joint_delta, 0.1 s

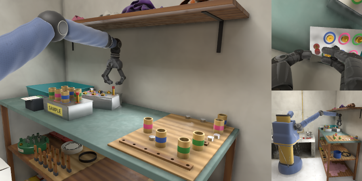R joints -38 138 -32 45 -17 80 72, 672 -1039 160, 7 3 -100, 76 65 7, 25, tips 0 -25 158, 15 23 160, -15 23 160. Torso joints 390. Base. Camera -521 -526 372, 85 -49 -19, -50 -87 2

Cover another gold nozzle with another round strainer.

R564519466592487458479499t500500500i500500500m500500500 B500500500
